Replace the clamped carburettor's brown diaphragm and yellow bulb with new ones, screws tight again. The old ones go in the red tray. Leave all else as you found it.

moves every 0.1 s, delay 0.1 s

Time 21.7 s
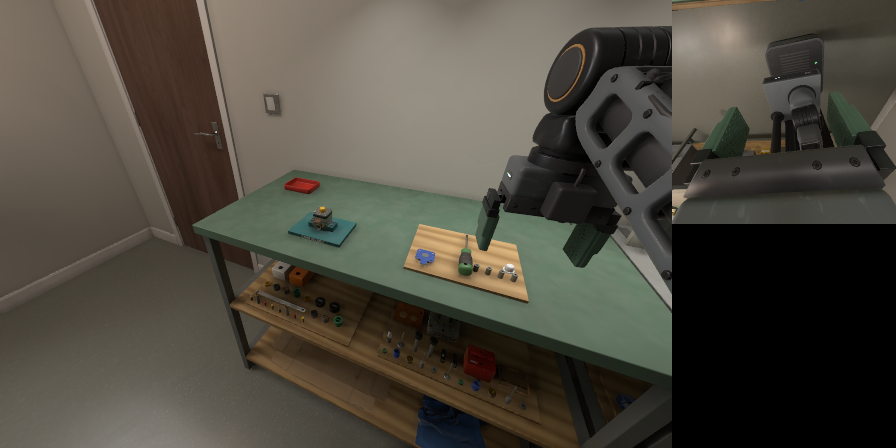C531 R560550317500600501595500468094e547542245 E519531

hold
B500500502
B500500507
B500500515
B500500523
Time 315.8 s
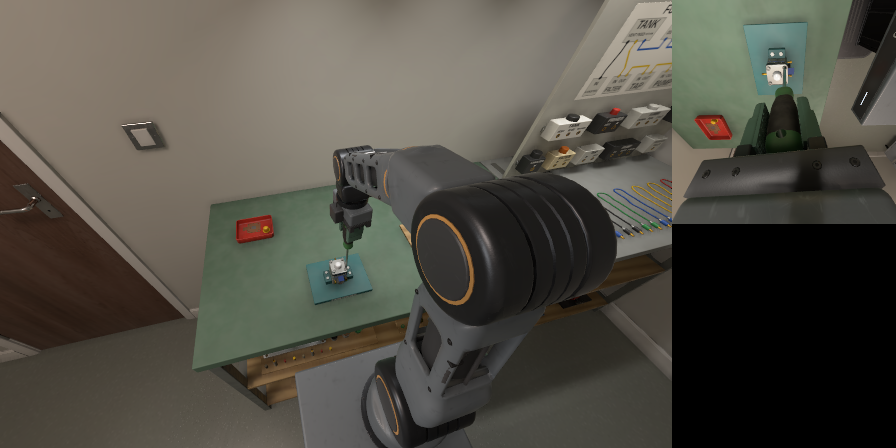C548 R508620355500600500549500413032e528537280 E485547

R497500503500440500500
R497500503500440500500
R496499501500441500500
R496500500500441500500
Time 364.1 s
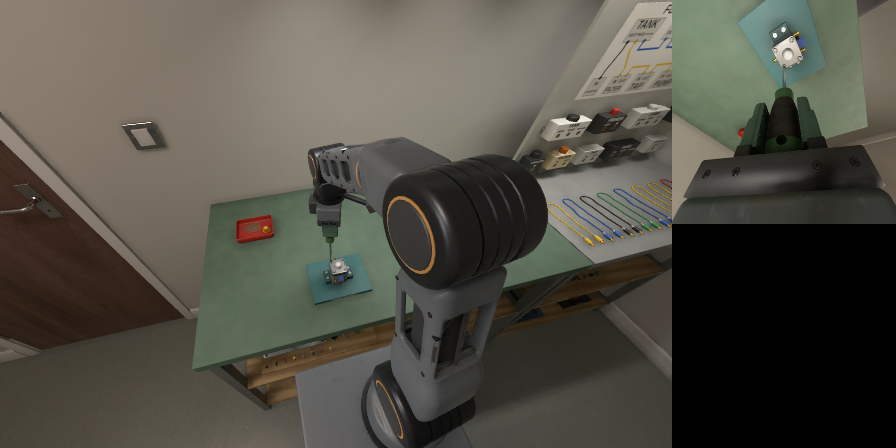C547 R496622361500600500492500400032e523539288 E485547

R500498501500454500500
R500500501499443500500
R500500501499441500500
R499499501500441501500
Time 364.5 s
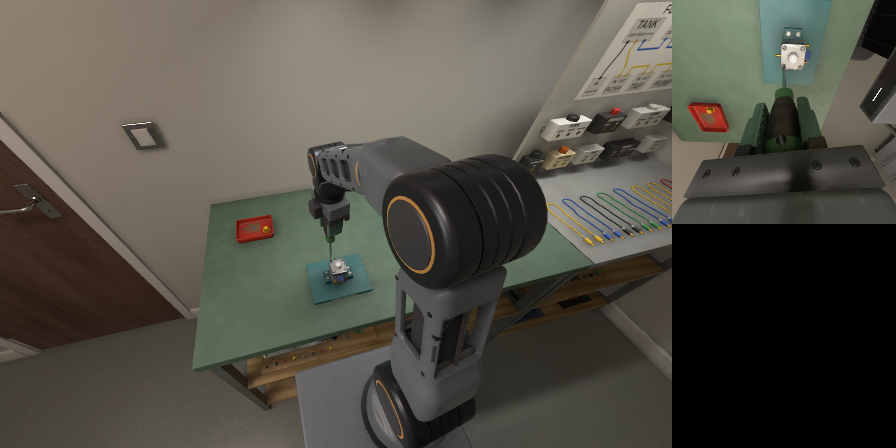C547 R496622361500600500556500417032e523539288 E485547

R499499501500441501500
R499500501500440500500
R499500501500440500500
R499500500500441500500
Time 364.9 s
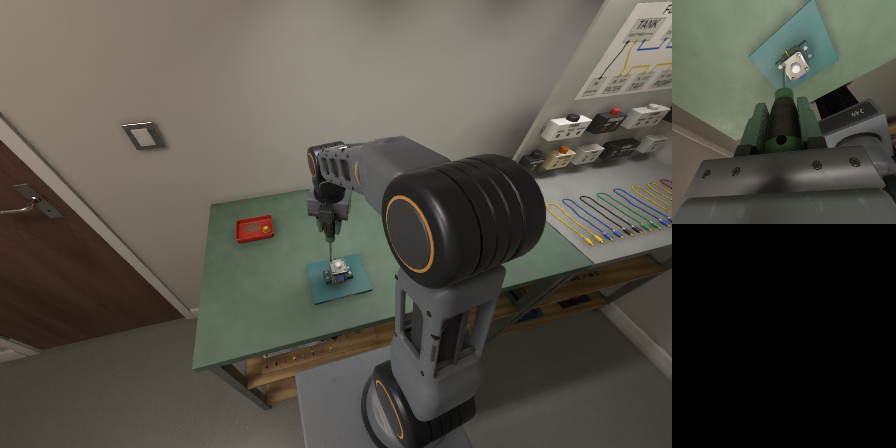C547 R495622361500600500600500491032e523539288 E485547

R499500499500441500500
R499500499499440500500
R499500499499440500500
R499500500500441500500
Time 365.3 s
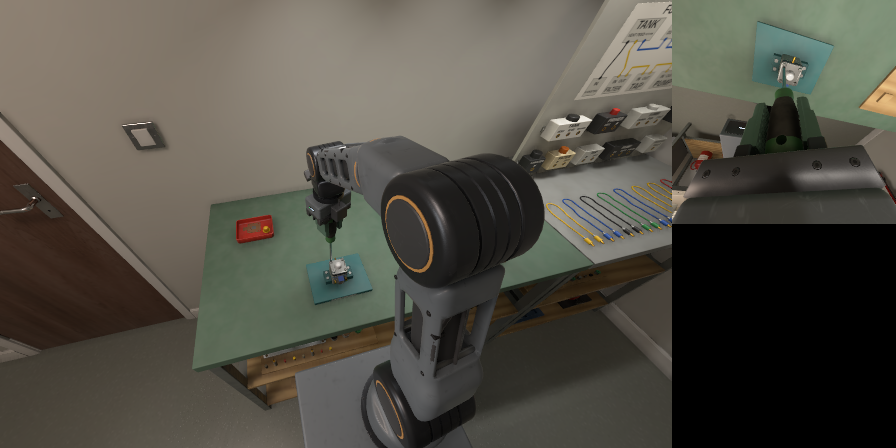C547 R495622361500600500569500572032e523539289 E485547

R500500499500441500500
R500499499500441500500
R500499499500440501500
R500500499500440501500
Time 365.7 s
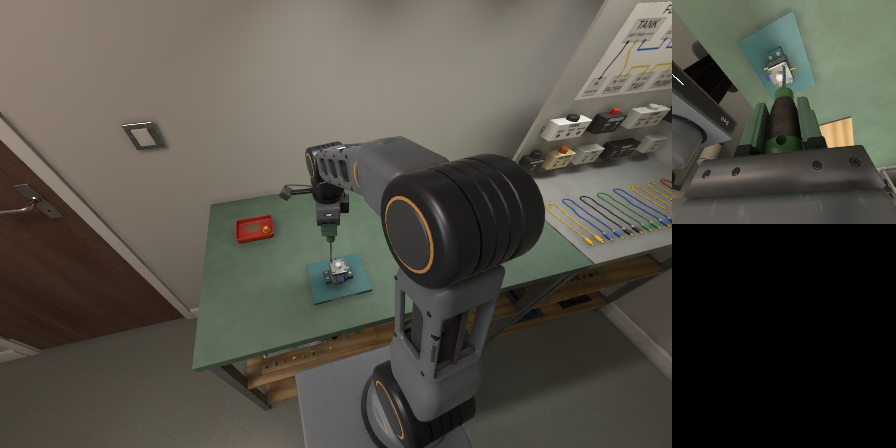C547 R495622361500600500488500599032e523539288 E485547

R501500499500441500500
R501500499500441500500
R501500499500441500500
R501500499500440500500
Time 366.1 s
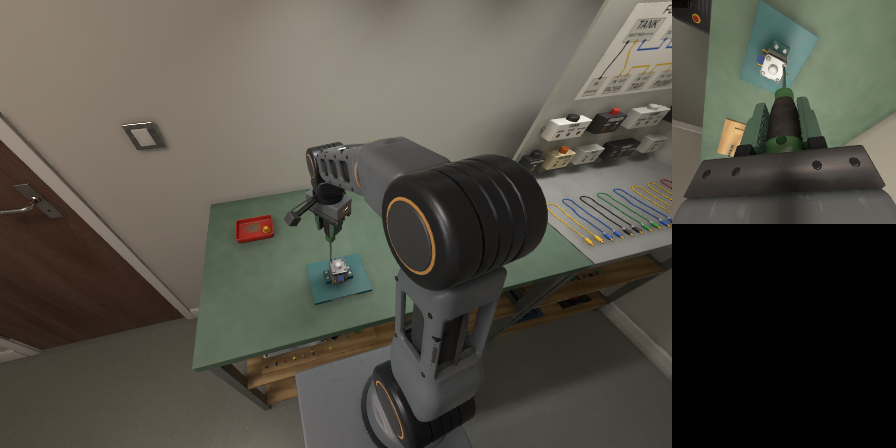C547 R495622360500600500416500554032e523539288 E485547

R501500499500444500500
R501502500500465500500
R501504500
R500504500500498500500
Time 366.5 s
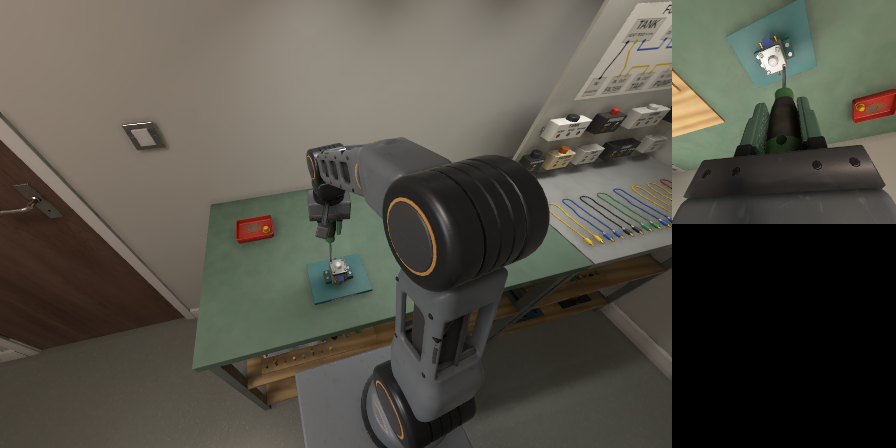C547 R495622360500600500400500492032e523539288 E485547

hold
hold
R500504500500525500500
R500504500500550500500
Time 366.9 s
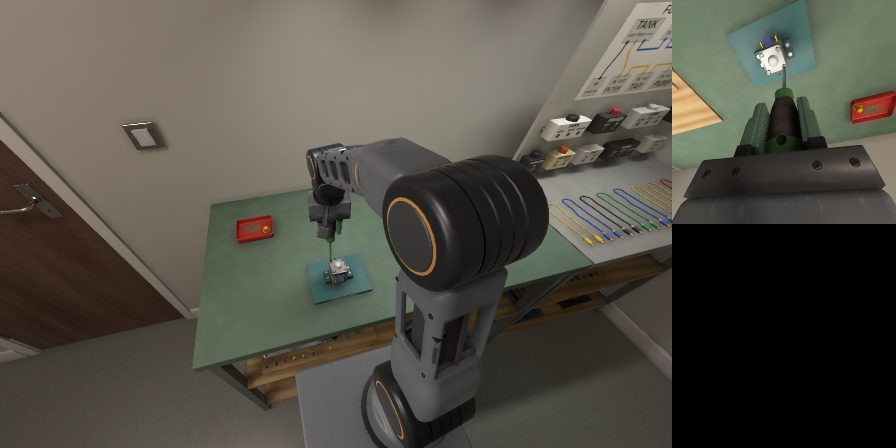C547 R495622360500600501400500495032e523539288 E485547

R499504501500560500500
R499503501499560500500
R499503501500560500500
R499503501500561500500
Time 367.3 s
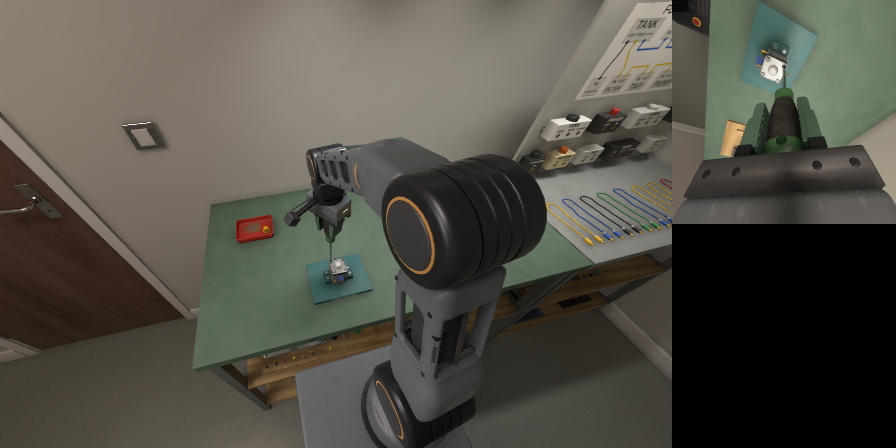C547 R495622360500600500432500573032e523539288 E485547

R500503501500561500500
R500503501499561500500
R500503501500561500500
R500503501500560500500
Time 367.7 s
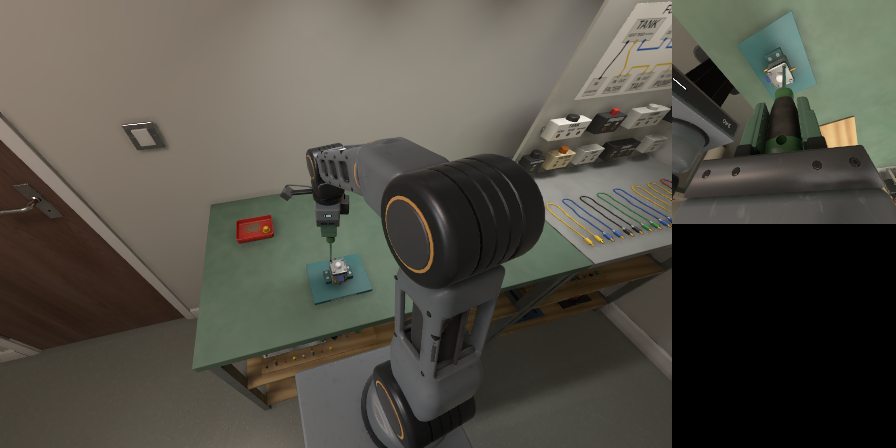C547 R495622361500600500514500599032e523539289 E485547

R501503501500560500500
R501503501499561500500
R501503500499561500500
R501503500500560500500
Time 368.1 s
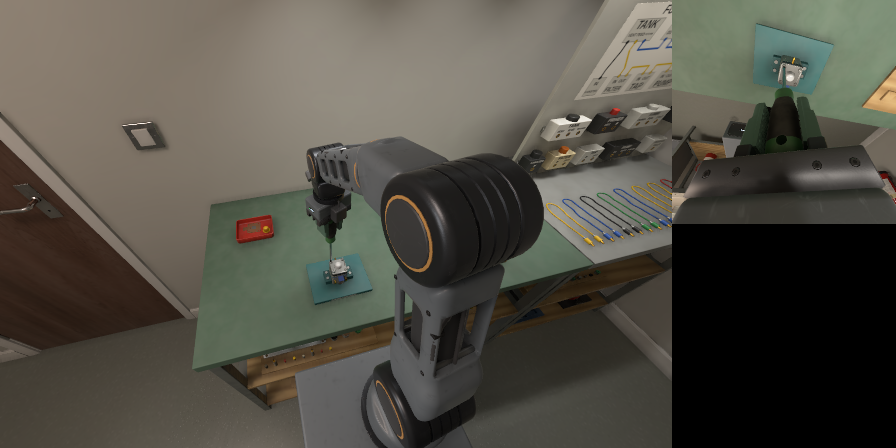C547 R495622361500600500586500552032e523539289 E485547

R501503500500560500500
R501503500499561500500
R501503500499561500500
R501503499500561500500
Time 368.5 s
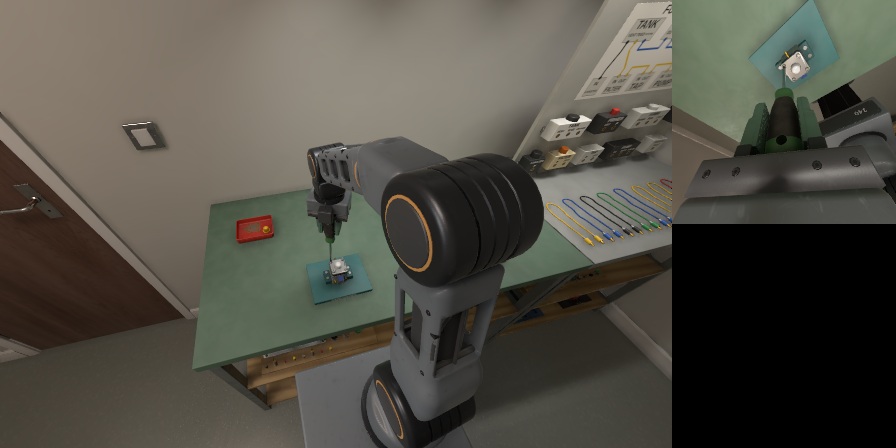C547 R496622361500600500594500466032e523539289 E485547

R501503498500561500500
R501503499500560500500
R500503499500560500500
R500503499500557500500
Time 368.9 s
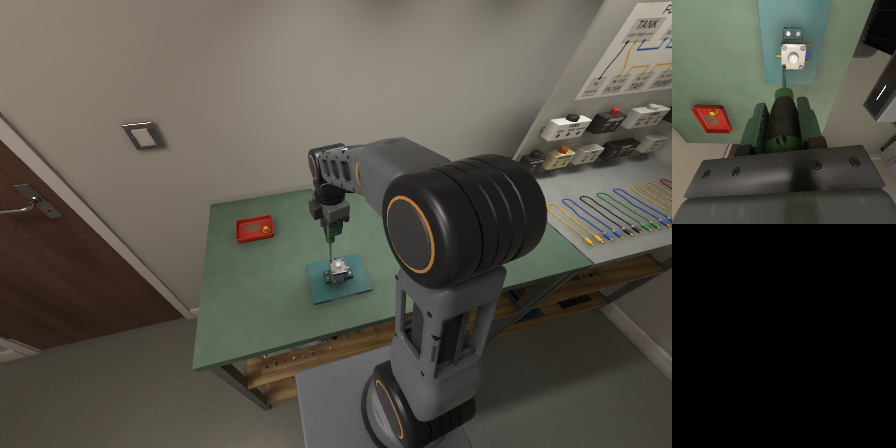C547 R496622361500600500533500406032e523539288 E485547

R500503499500536500500
R500503500499514500500
hold
hold
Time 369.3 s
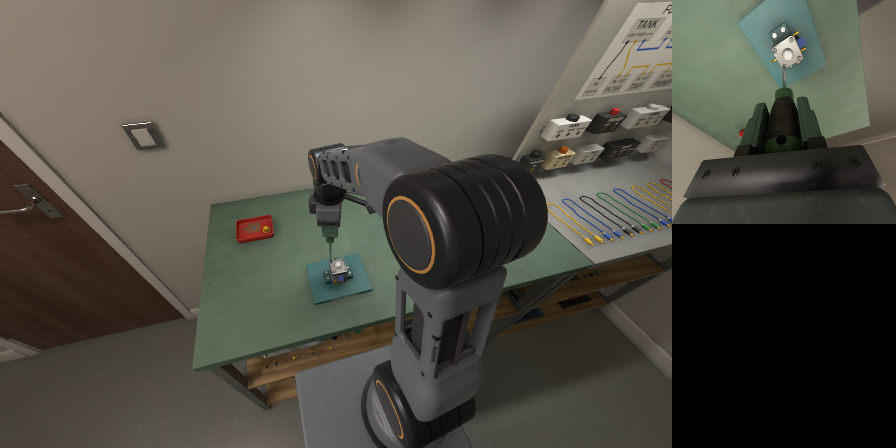C547 R496622361500600500491500400032e523539288 E485547

R500498499
R500493499500497500500
R500488500500478500500
R500487501500457500500
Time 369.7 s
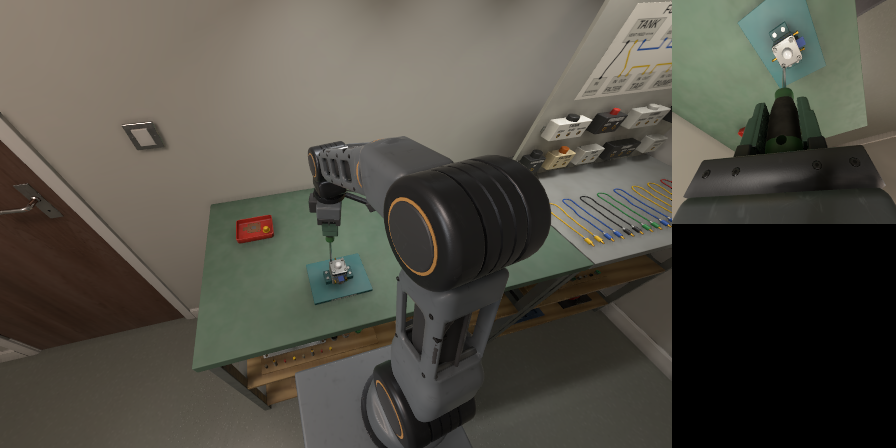C547 R496621360500600500497500400032e523539288 E485547

R500492501500447500500
R500497500499445500500
R500500499499446500500
R500500498500446501500
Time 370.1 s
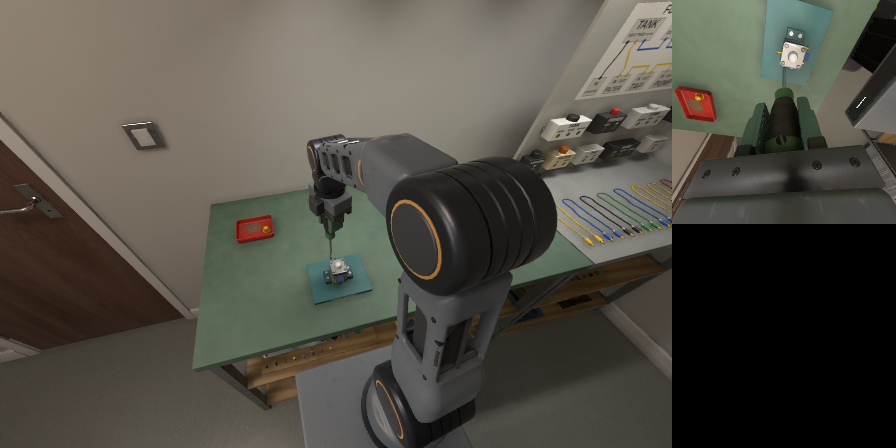C547 R496618361500600500568500427032e524539287 E485547

R500500496500445501500
R501500495500445500500
R501500495500446500500
R500500494500446500500
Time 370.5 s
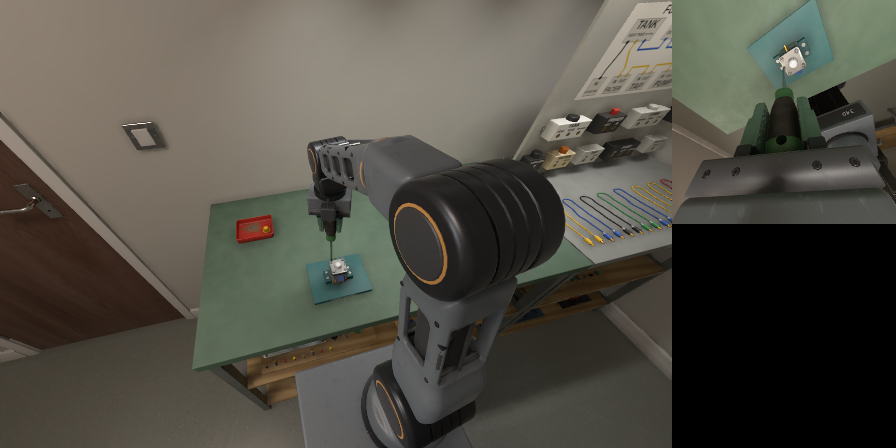C547 R496618359500600500600500499032e524538285 E485547

R501499493500445500500
R501499493499445500500
R501500493499446500500
R501500493500446500500
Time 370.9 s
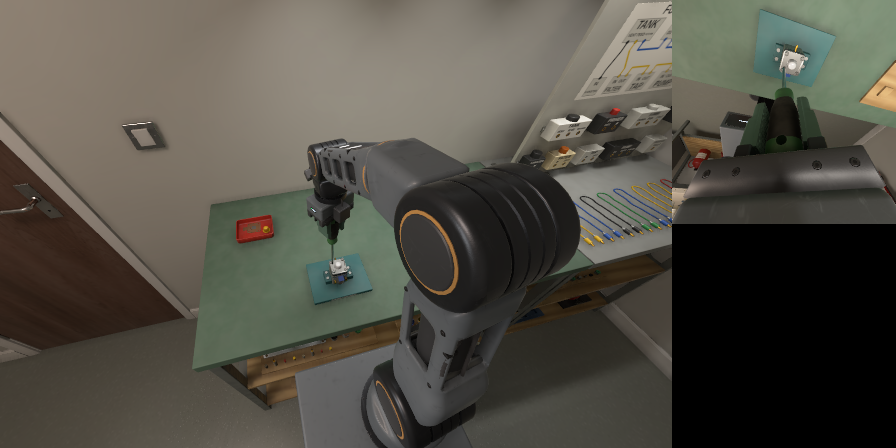C547 R496618356500600500569500572032e525538283 E485547

R501500493500445500500
R501500494500445500500
R501500495500445500500
R502499495500446500500
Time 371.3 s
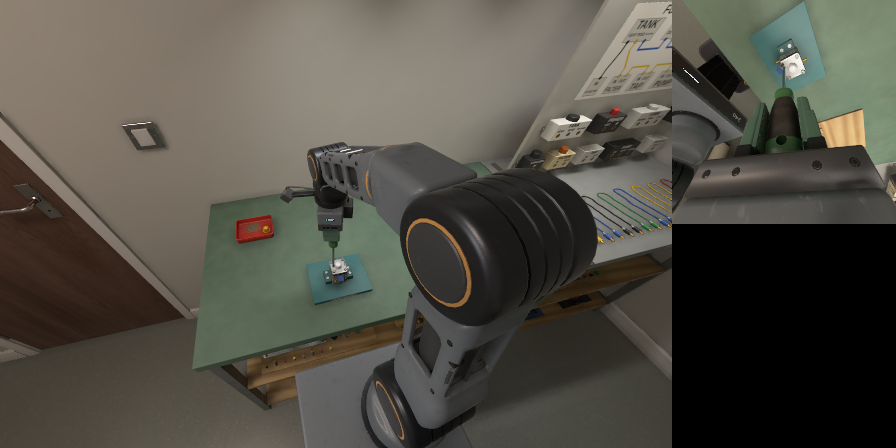C547 R497618353500600500495500600032e526537281 E485547

R502499496499446500500
R501500498499445500500
R501502499500445501500
R501503499500446501500
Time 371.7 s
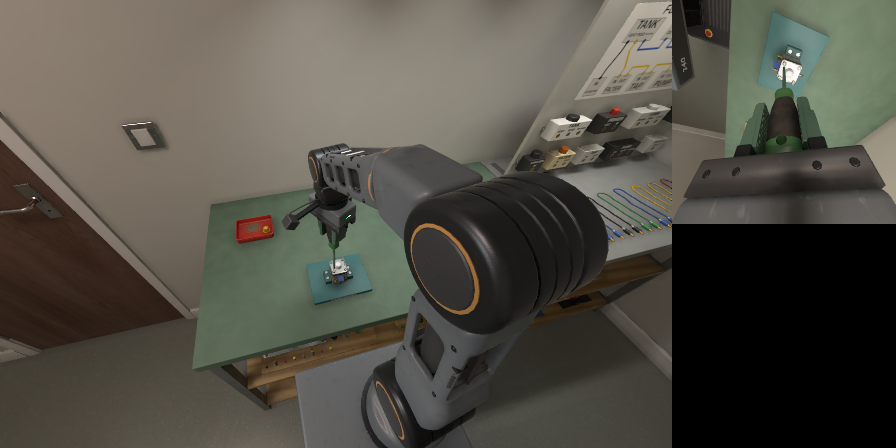C547 R497618352500600500423500564032e526537279 E485547

R501504499500446500500
R501505500500449500500
R500504500500468500500
R500504500500488500500
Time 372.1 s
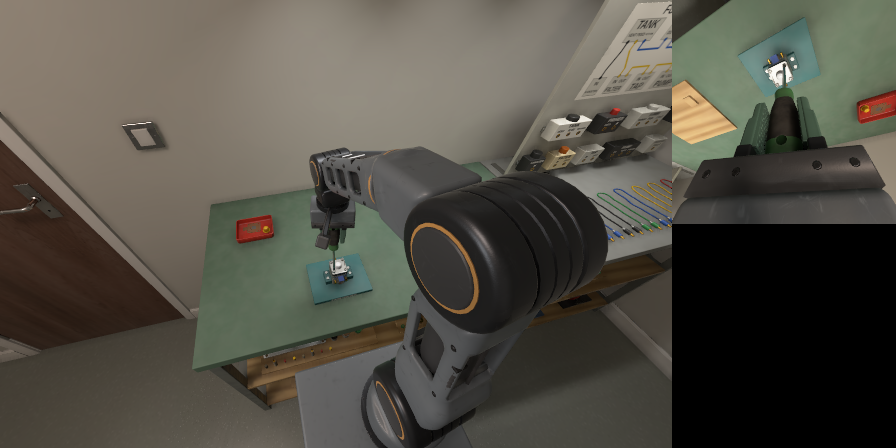C547 R498620352500600500400500495032e526537279 E485547

R500505500
R501506500
R501504500
hold
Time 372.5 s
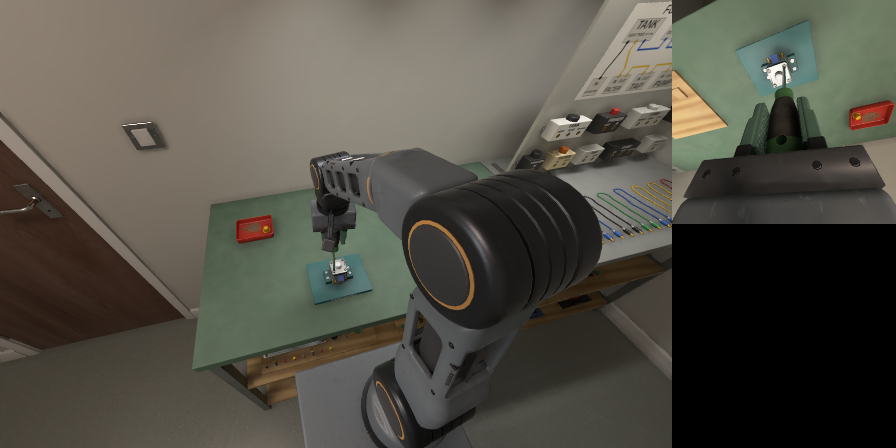C547 R498622352500600500400500490032e526537280 E485547

hold
R500502500500504500500
R499503500500525500500
R499503500500547500500
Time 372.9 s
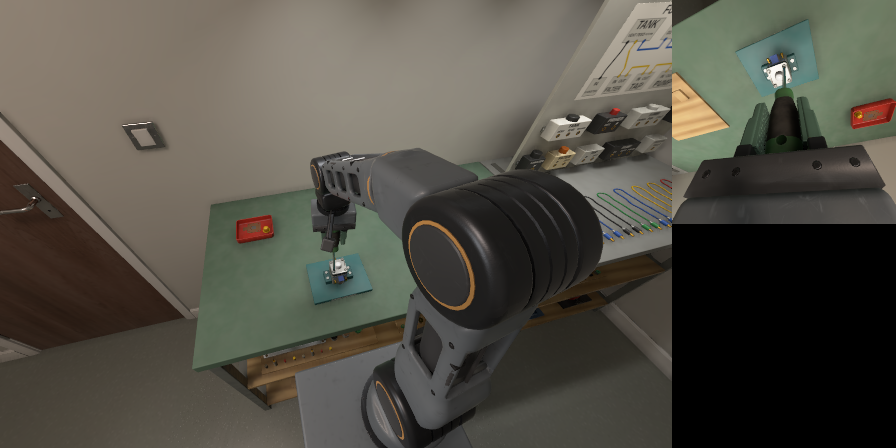C547 R497622352500600500400500497032e526537280 E485547

R499503500500558500500
R499503501500560500500
R499503501500560500500
R499503501500560500500
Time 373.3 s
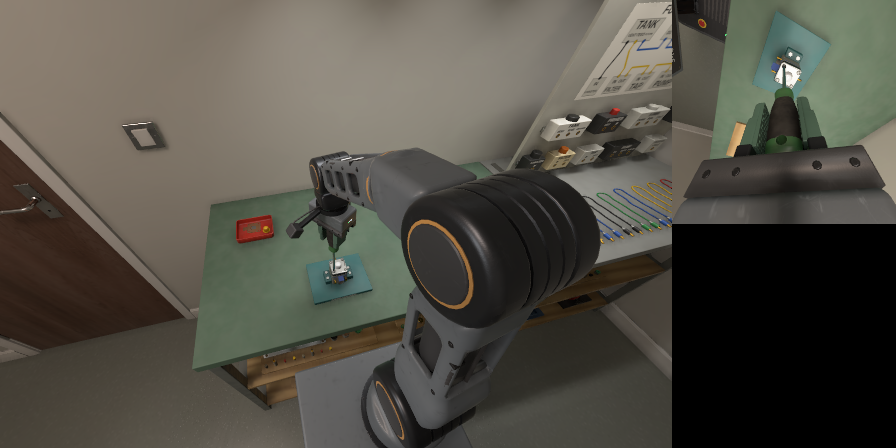C547 R497622352500600500431500572032e526537281 E485547

R500503501500561500500
R500503501500561500500
R500503501499560500500
R501503501499560500500
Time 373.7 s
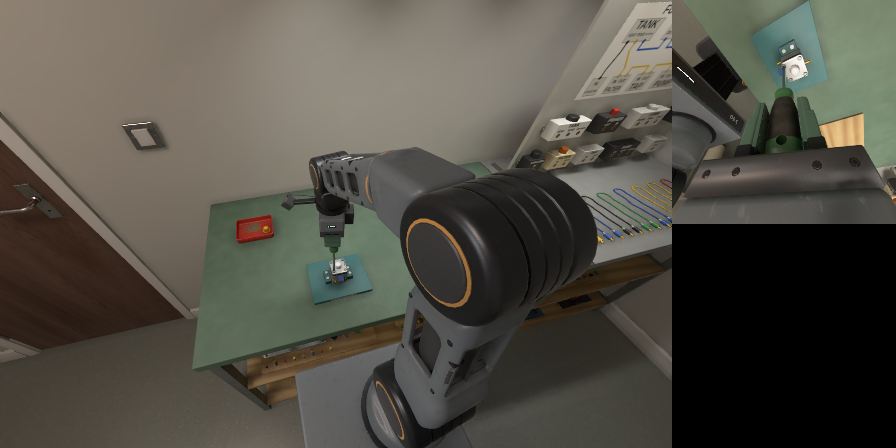C547 R497622352500600501513499599032e526537281 E485547

R501503501500560500500
R501503500500560500500
R501503500500560500500
R501503500499561500500
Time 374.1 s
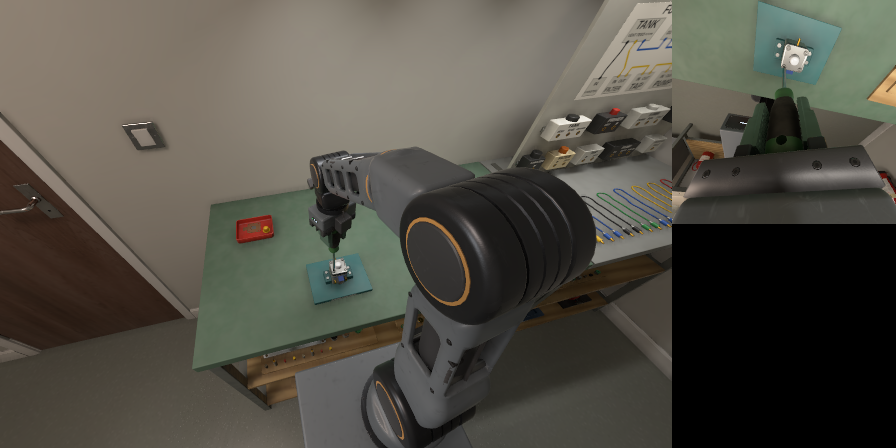C547 R497622353500600501585500553032e526537281 E485547

R501503500499561500500
R501503500499560500500
R501503499500560500500
R501503499500561500500
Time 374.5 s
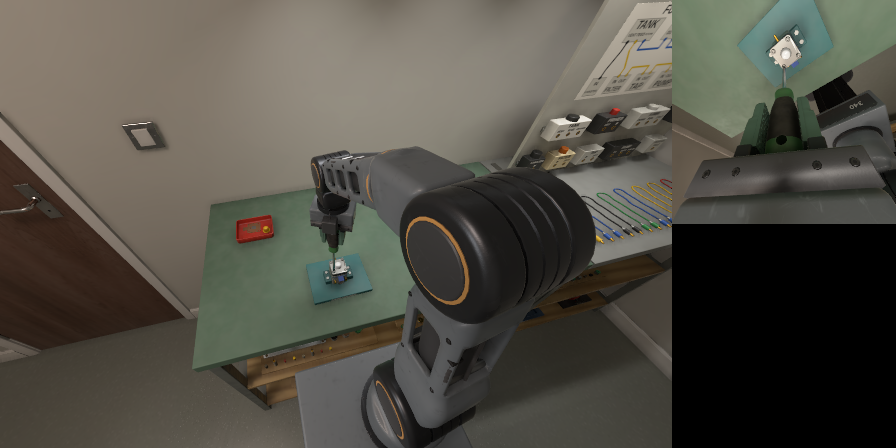C547 R498622353500600500595500468032e526537281 E485547

R501503499500560500500
R501503499499560500500
R500503499500560500500
R500503498500557500500
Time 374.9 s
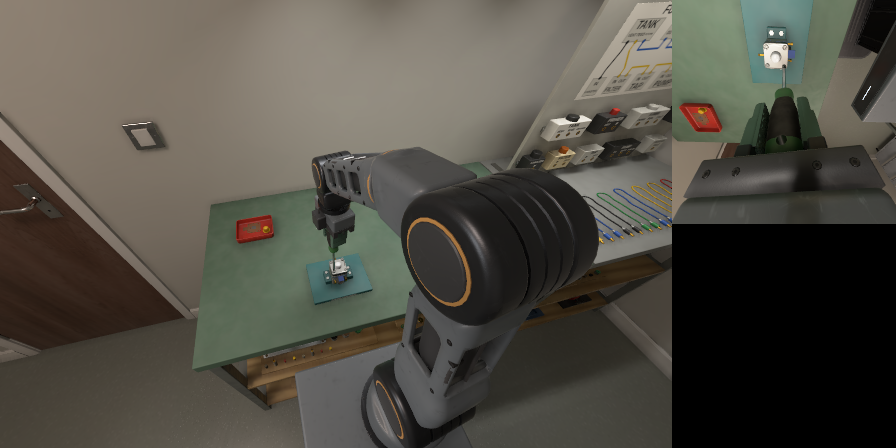C547 R498622353500600500535500406032e526537281 E485547

R500500499500536500500
R500498500499509500500
R500497500499478500500
R500498500500454500500
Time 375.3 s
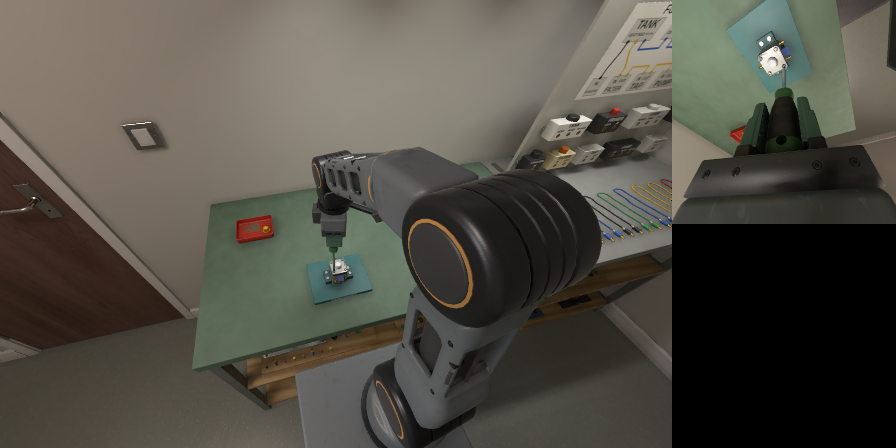C548 R498621352500600500500500400032e526537280 E485547

R499499501500443500500
R499500502500441500500
R499500501500441500500
R499499500500441501500
